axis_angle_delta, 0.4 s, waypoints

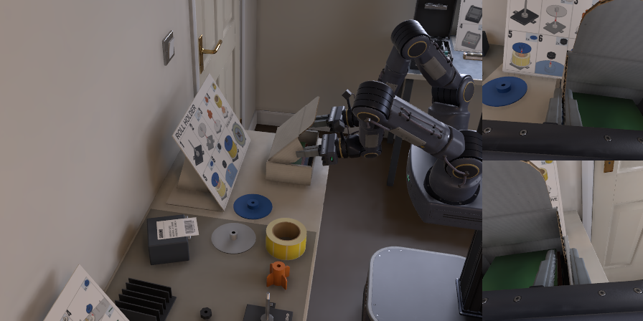R 525 -94 117, 96 -2 -28, -3 -100 -4, 20. L 533 106 118, 96 4 -27, 5 -100 3, 2. Base. Camera 385 1613 1141, 18 -80 -57, -98 -22 0

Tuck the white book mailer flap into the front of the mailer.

right position: -2.4 -0.4 0.3; rotation: -0.15 0.98 -0.10 0.8
left position: 0.0 0.0 -0.2; rotation: 0.00 1.00 0.01 1.5; gripper: 0.0
base: 0.0 0.0 0.0
